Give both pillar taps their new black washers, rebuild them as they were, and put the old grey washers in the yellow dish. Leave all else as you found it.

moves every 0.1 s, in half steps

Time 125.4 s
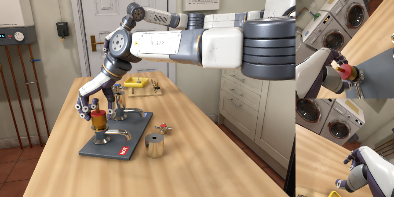C520 R458545521497600498400497502030t515515624i515578625m506544574r490540566l479539560e557514556 L462566401501600500600499495046t515484624i524423626m506423625r490459564l479461559e551513346

L497500500500380500500
L497500500500370500500r500500501e432502576
L498500501500368500500
L501500502499368498500e427502603
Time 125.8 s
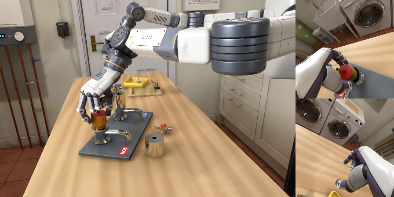C520 R457544521497600498400497502030t515515624i515578625m506544574r490540566l479539560e557513556 L462566401499600501572500569046t515484624i524423626m506423625r490459566l478461560e540514358

L503502500499368498500
L500500500498374497500e445502607
Re499500498 L501502502499392496500e455488597
L501500502500424497500e470476570
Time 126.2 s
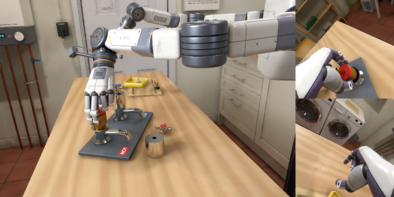C520 R457545521497600498400497502030t515515624i515578625m506544574r490540566l479539560e557514556 L462566400500600500500500600046t515484624i524423626m506423625r490459566l478461560e529514378

L503498500499460498500
hold
hold
hold
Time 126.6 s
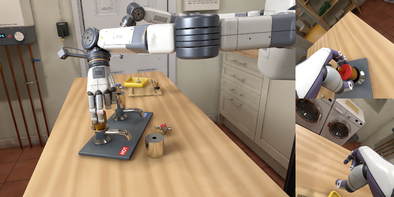C520 R458545521497600498400497502030t515515624i515578625m506544574r490540566l479539560e557514556 L462566400500600500482500598046t515484624i524423626m506423625r490459566l478461560e527512382

L498500501500502500500t500495500i500506500m500505500
L498500501500504500500e500492497
Re500500500 L500500500500506500500t500495500i500506500m500505500e502486496
L502500499500512500500t500500499i500501500m500501500e504484489
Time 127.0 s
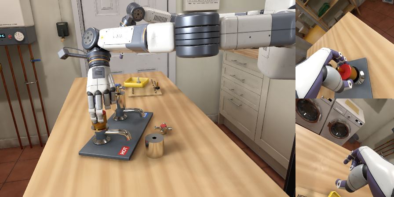C520 R457545521497600498400497502030t515515624i515578625m506544574r490540566l479539560e557514556 L462566401500600500484500599038t515480624i524428626m506427626r490459566l478461560e527511382

L500500500500536500500t500492499i499505499m500504499r500500499l501500499
L500500500500566500500t501484497i499508498m500507498r500500497l501500497
L499500498501596502500t502479495i499511497m500510496e537484417
L499500498501616502500i499511497r500500497l501500497
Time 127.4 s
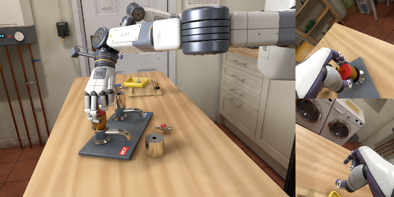C520 R457545521497600498400497502030t515515624i515578625m506544574r490540566l479539560e557514556 L462566400500600500522500598035t515479624i524429625m506428625r490459563l479461557e531508373

L500498500500628500500t502479495i499512497m500511497r500500497l501500497
L500498500500630500500
L498498501500630500500r500500497l500500498
L500498500501628502500
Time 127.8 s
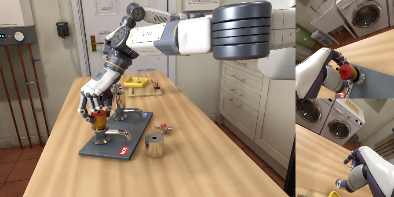C520 R457545521497600498400497502030t515515624i515578625m506544574r490540566l479539560e557514556 L462566400501600500588500548034t515479624i524429625m506429625r490460560l479461554e543508354

Re501500502 L500498500501618502500m499510497r500499497l500499498e555504440
L500498500501606502500
L501498502500594500500
L501498502502588499500r499499499l500499499
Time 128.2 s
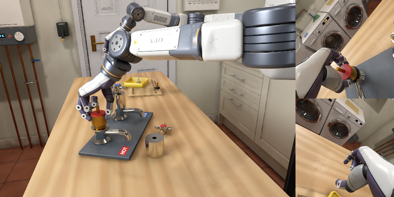C520 R457545521497600498400497502030t515515624i515578625m506544574r490540566l479539560e557514556 L462567400500600499597500477034t515478624i524429625m505429625r490459557l479460552e552509345

L500498500502586499500
L500498500503586500500
L500498500501588502500r500499499l500499499
L500498503500592500500e467544535
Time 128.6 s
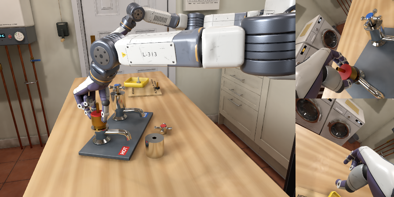C520 R457545521497600498400497502030t515515624i515578625m506544574r490540566l479539560e557514556 L462567400500600499570500428034t515478624i524429625m505429625r490458557l478459551e550512346

L500498500500598500500e447558556
L500500500502612499500
L500500500502618499500
L503500500500608500500
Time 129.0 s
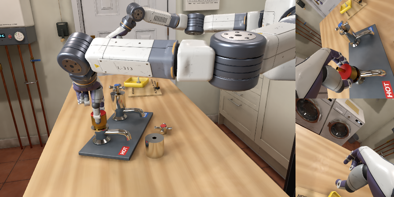C520 R457545521497600498400497502030t515515624i515578625m506544574r490540566l479539560e557514556 L462567400500600500506500400034t516478624i524429625m505429625r490458556l478458551e538521361

L503500500500584500500
L503500500497548500500
hold
L502498499497504500500
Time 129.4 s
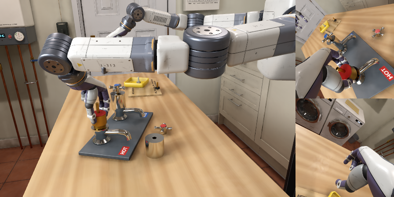C520 R457545521497600498400497502030t515515624i515578625m506544574r490540566l479539560e557514556 L462567401500600500469500405034t515478624i524429625m505430625r490458556l478458551e530519375

hold
hold
L502500499500498500500t501482496i498510498m501508498
L502500499500490500500t500492499i499504499m500503499e508496481
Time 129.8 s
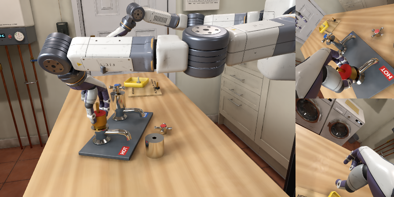C520 R457545521497600498400497502030t515515624i515578625m506544574r490540566l479539560e557514556 L462566401500600500469500405034t515478624i524429625m505429625r490458556l478458551e530519375

L502500499500466500500t500501500i500499500m500499500e528498444
L502500499500434500500t500503500i500497500m500497500
L502500499500406500500t501504500i500495500m500496500
L500498497500386500500
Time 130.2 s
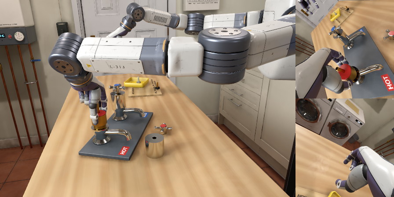C520 R457545521497600498400497502030t515515624i515578625m506544574r490540566l479539560e557514556 L462567400501600499505499400041t514482624i524426625m506426625r490458556l478458551e538519361

L500496500501386502500m500498500
L501496502502396503500m500498500r500501502l500501501
L500500503501402502500
L500500503501406502500r500500503l500501504e531478469
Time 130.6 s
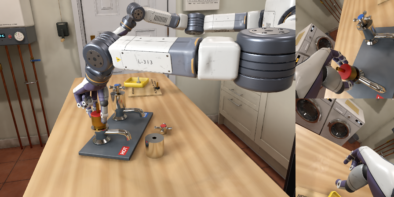C520 R458545521497600498400497502030t515515624i515578625m506544574r490540566l479539560e557514556 L462566400501600499569499427045t515483624i524423625m506423626r490458557l478459552e550518347

L498500501501408502500r500501503l501501503
L500498500501408502500m501500500l501501506
L500500500500404500500r500501506l501501504
L498498501500400500500l500501504
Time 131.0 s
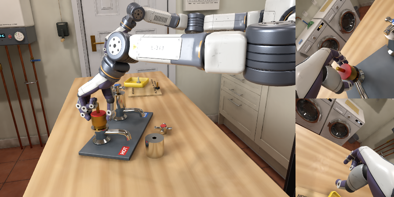C520 R458545521497600498400497502030t515515624i515578625m506544574r490540566l479539560e557514556 L462566400500600500598499480045t515484624i524423625m506423626r490460562l479460557e552515345

L497500502500392500500r500500504
L498500501500380500500
L498502501500372500500
L500502500499366498500e427506593
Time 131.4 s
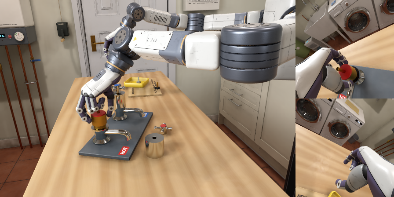C520 R458545521497600498400497502030t515515624i515578625m506544574r490540566l479539560e557514556 L462566400500600501585500553045t515484624i524423625m507423626r490460566l478461559e543516354

L500502500499366498500l501500500
L500498500499368498500
L501502502498378497500e445496607
L504502502499394496500e457472593
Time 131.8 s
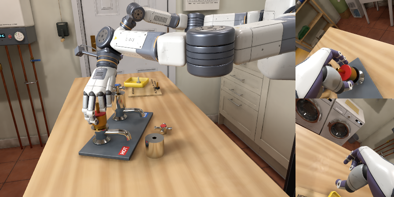C520 R457545521497600498400497502030t515515624i515578625m506544574r490540566l479539560e557514556 L462567400499600501515500599045t515484624i524423625m507423626r490460566l479461559e531518374

L501498502499428498500
L500498500500464500500e489482531
hold
L502500499
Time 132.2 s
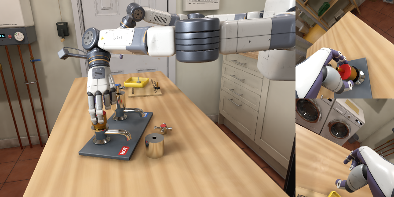C520 R457545521497600498400497502030t515515624i515578625m506544574r490540566l479539560e557514556 L462566400500600500483500598045t515484624i524423625m507423626r490460566l479461559e527513382

hold
Lt500495500i500505500m500506500
hold
L500500500500502500500t500495500i500505500m500506500e499490498
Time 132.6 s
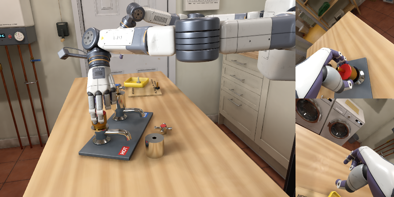C520 R457545521497600498400497502030t515515624i515578625m506544574r490540566l479539560e557514556 L462566401500600500483500598039t515480624i524426625m507427626r490460566l479461559e527513382

L500500500500506500500t500500499i500501500m500501500e500488497
L500500500500514500500t501492498i499504499m500504498r500500499l500500499e503488490
L500502500500538500500t501483497i499507499m500508497r500500497l500500497
L500500500500568500500t501478495i499510498m499511496
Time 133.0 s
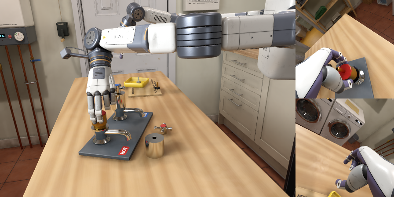C520 R457545521497600498400497502030t515515624i515578625m506544574r490540566l479539560e557514556 L462566401500600500494500600036t516479624i524428625m506428625r490460564l479461558e528511379

Re501500502 L500500500500600500500t501480495i499510498r500500497l501499497e537482417
L499500498500618500500t501479495i499511498m500512497r500500497
L500500497500628500500l501499498
L500500497500630500500t500479495r500500497l500500498
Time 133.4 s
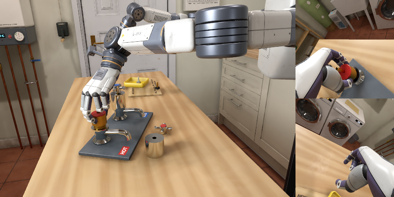C520 R458545521497600498400497502030t515515624i515578625m506544574r490540566l479539560e557514556 L462566401500600500562500579034t516478624i524429625m506429625r490460561l479460555e537509363

L500500500500630500500
L500500500501628502500r500499497l500500498
L500500500501614502500
L499500498503602500500
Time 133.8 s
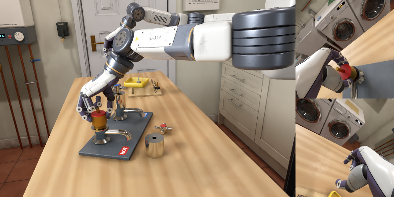C520 R457545521497600498400497502030t515515624i515578625m506544574r490540566l479539560e557514556 L462567401500600499600500507034t515478624i524429625m506429626r490459558l479460553e549511348

Re500502500 L499500498502594499500m500512496r499499499l500499499e524500479
L499500498502590499500
L499500498501586502500
L499500498501588502500r500499499l500499499
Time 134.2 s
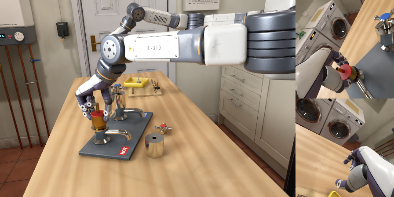C520 R457545521497600498400497502030t515515624i515578625m506544574r490540566l479539560e557514556 L462567401500600499586499449034t515478624i524429625m506429626r490458557l478459552e552511345

L499500498500590500500
L498500501500592500500e462542539
L497500500500600500500
L499500498502612499500
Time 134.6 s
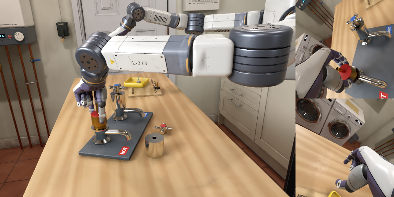C520 R458545521497600498400497502030t515515624i515578625m506544574r490540566l479539560e557514556 L462567400500600499541500409034t516478624i524429625m507429626r490457556l478458551e546518351

L500500500500614500500
L500502500502604499500
L501502502499580498500
L501500502499544498500
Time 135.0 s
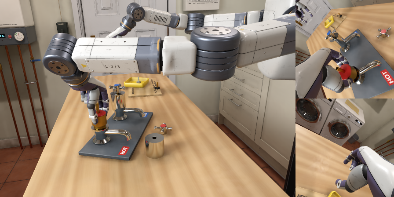C520 R457545521497600498400497502030t515515624i515578625m506544574r490540566l479539560e557514556 L462567400499600501476501403034t516478624i524429626m507429626r490457556l478458551e532519371

hold
hold
hold
L500500500499498498500t499483496i498508498m500509497
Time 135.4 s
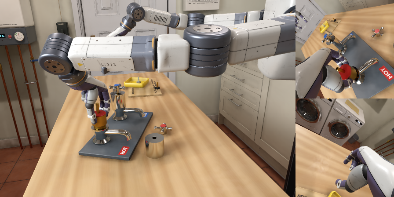C520 R457545521497600498400497502030t515515624i515578625m506544574r490540566l479539560e557514556 L462567400500600500469500405034t516478624i524429626m507429626r490457556l478458551e530518375

L500500500499492498500t500493499i499503499m500504499
L500500500500466500500t500501500i500499500m500499500
L500500500500436500500t501503500i500497500m500497500e549506410
L499500498500404500500t500504500i500495500m500495500
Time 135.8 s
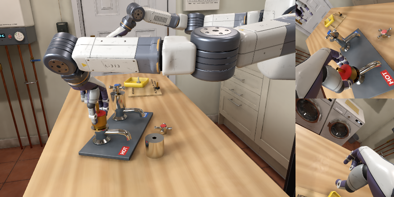C520 R457545521497600498400497502030t515515624i515578625m506544574r490540566l479539560e557514556 L462567401500600499489499401039t515481624i525427626m507427626r490457556l478458551e535519366

L500500497500388500500t500504500i500495500m500495500r500502503l500500502
L502500499501386502500t500502500i500497500r500502506l501502505e579490405
L501500502501396502500m500499500r500502506l500501503
L500498503501404502500t500499500i499500500r500500503l501502505
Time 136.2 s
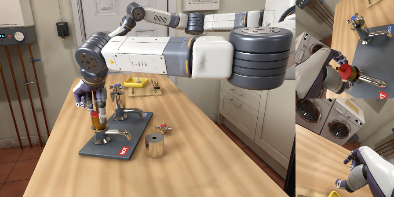C520 R458544521497600498400497502030t515515624i515578625m506544574r490540566l479539560e557514556 L462567400500600499557499418046t515484624i524423625m507422626r490460561l478460555e548517349

L500500503501408502500r500500502
L500500500501410502500r500500502
L500500500501410502500i500501500r500500502l500500502
L500500500500406500500r500500502
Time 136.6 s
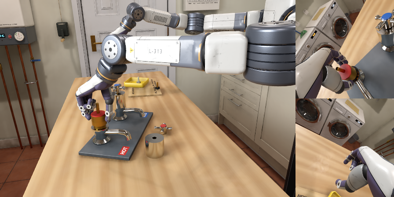C520 R457545521497600498400497502030t515515624i515578625m506544574r490540566l479539560e557514556 L462567400500600499593499464045t515483624i524423625m507422626r490460564l479461558e552515345

L498500501500402500500r500500502
L498500501500392500500
L497500500500380500500e447498553
L497500500500370500500
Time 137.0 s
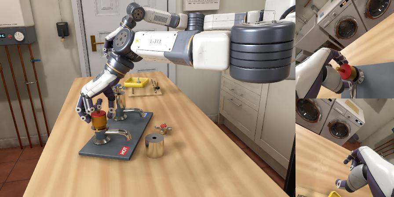C520 R458545521497600498400497502030t515515624i515578625m506544574r490540566l479539560e557514556 L462567401500600500595499532045t515483624i524423625m507423626r490460566l478461559e546515350

L497498500500366500500
L498498501499368498500
L501500502499366498500e434506611
L504502502498376497500e444496608
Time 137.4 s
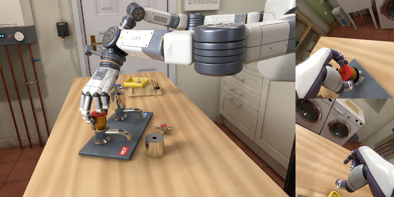C520 R457545521497600498400497502030t515515624i515578625m506544574r490540566l479539560e557515556 L461566400499600501536500593045t515483624i524423625m507423626r490460566l478461559e533516368

L504504502498392497500e459476594
Re501500502 L503502500500424497500e470472570
L500498500499460498500
hold
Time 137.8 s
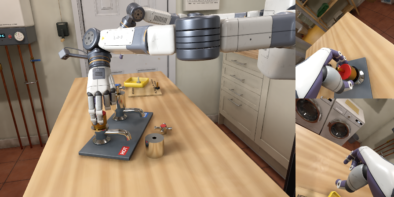C520 R457545521497600498400497502030t515515624i515578625m506544574r490540566l479539560e557514556 L462567401500600500483500599045t515483624i524423625m507423626r490460566l478461559e527512382

hold
hold
Lt500495500i500505500m500506499
L500500500500502500500e501492494
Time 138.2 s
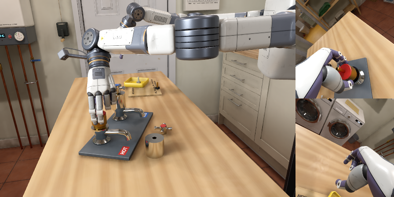C520 R457545521497600498400497502030t515515624i515578625m506544574r490540566l479539560e557514556 L462567401500600499483501598040t515481624i524426625m507426625r490460566l478461559e527512383

Re500500500 L500500500501506502500t500495500i500505500m500506500e502486493
L500500500501512502500t499500500i500501500m499500500e503482490
L500500500500536500500t500492499i500504499m500503499r500500499
L500500500500566500500t501484496i499508498m500507497r500500497l501500497
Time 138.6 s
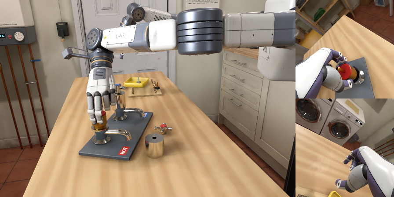C520 R458545521497600498400497502030t515515624i515578625m506544574r490540566l479539560e557515556 L462567401500600499498501600037t515479625i524428625m506427625r490460565l479461559e528510380

L499498498500598500500t502478495i499511498m500510497
L499500498502616499500t502480495r500500497
L499498498500628500500t502479495i499512498m500511497r500500497l501500498
L500498500500630500500l500500498
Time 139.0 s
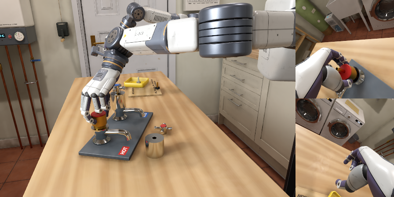C520 R458545521497600498400497502030t515515624i515578625m506544574r490540566l479539560e557515556 L462567400500600500568500573035t515478624i524429626m506428625r490460561l479461556e536508363

L500498500501630502500r500500497l500500498e569498410
L500500500502628499500t502478494l500500498
L501498502501618502500r500499497l500499498
L501498502501604502500
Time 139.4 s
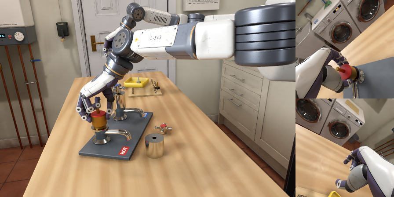C520 R457545521497600498400497502030t515515624i515578625m506544574r490540566l479539560e557515556 L462567400500600499600500501034t515478624i524429626m506428625r490460558l479460553e549509348

L500498500503594500500
L500498500502590499500i498512497r500499499l500499498e510506490
L500498500502586499500
L501500502500584500500
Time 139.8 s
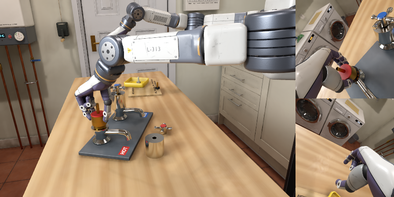C520 R457545521497600498400497502030t515515624i515578625m506544574r490540566l479539560e557514556 L462567400500600499583500445034t515478624i524429626m506428625r490459557l478459551e552511345

L501498502500588500500r499499499
L500498503500592500500e467546535
L500498500500600500500e451560555
L500500500502612499500
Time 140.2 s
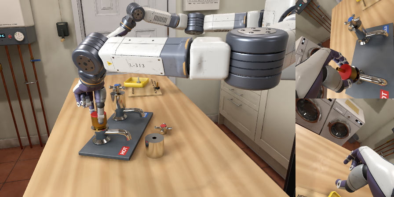C520 R457545521497600498400497502030t515515624i515578625m506544574r490540566l479539560e557514556 L462567400500600499535500406034t515478624i524429626m506428625r490458556l478459551e546518351

L502500499500616500500
L501500502500608500500
L503500500500584500500
L503498500499548498500
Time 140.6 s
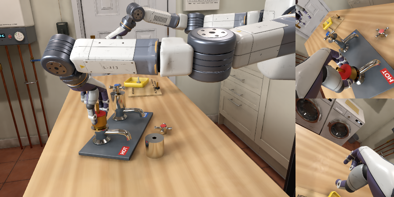C520 R457545521497600498400497502030t515515624i515578625m506544574r490540566l479539560e557514556 L462567401500600501473501404034t515478624i524429625m506429625r490458556l478459551e532520371

hold
hold
hold
Lt502487497i499507498m500506498
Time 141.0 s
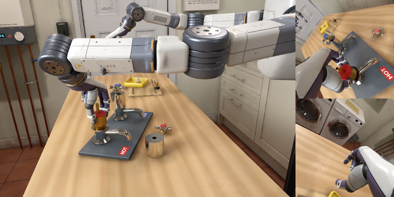C520 R457545521497600498400497502030t515515624i515578625m506544574r490540566l479539560e557514556 L462567401500600501469501405035t515479624i524429625m506429625r490458556l478459551e530519375

L502500499498492501500t501498500i500501500m500501500
L502500499498466501500t500502500i500498500m500498500e526500442
L500498497498434501500t500503500i500496500m500496500
L502500496500404500500t501503500i500495500m500495500
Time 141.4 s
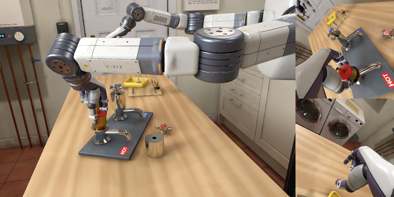C520 R457545521497600498400497502030t515515624i515578625m506544574r490540566l479539560e557514556 L462567401500600499496499400041t514482624i524426625m506426625r490458556l478459551e535519367

L500500497500386500500
L502500499500386500500r500501501l500501501e577488406
L501498502501394502500i500499500r500501502l500501502
L501500502501402502500r500503503l501502503
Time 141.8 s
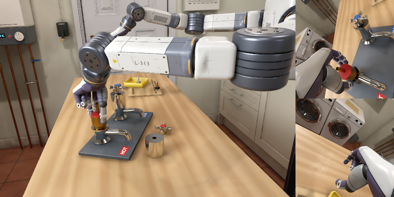C520 R458545521497600498400497502030t515515624i515578625m506544574r490540566l479539560e557514556 L462567400501600499563499422045t515484624i524423625m506423625r490459558l478460552e548518349

L500500503501406502500r500501505l501501504
L498500501501408502500
L500500500501408502500t500499500r500500503
L500500500501404502500r500500502l500500502
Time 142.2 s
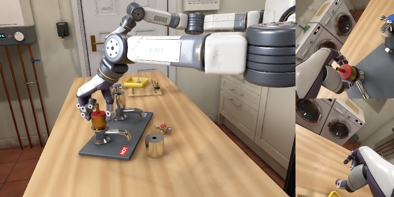C520 R457545521497600498400497502030t515515624i515578625m506544574r490540566l479539560e557514556 L462567400501600500596499472045t515484624i524423625m506423625r490460563l479461556e552516345

L500500500500400500500r500500502
L498500501500392500500r500500502l500500502
L498500501500380500500r500500502
L498500501500370500500r500500502l501500502
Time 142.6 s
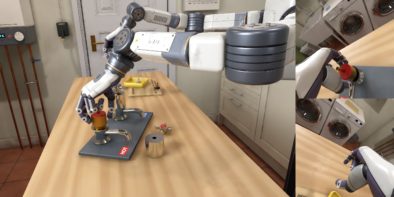C520 R458545521497600498400497502030t515515624i515578625m506544574r490540566l479539560e557514556 L462567400500600501590500544045t515483624i524423625m506423625r490460565l478461558e546516351

L498500501499368498500e426506594
L498500501499366498500
L500500500498366497500
L501502502498378497500e444496608
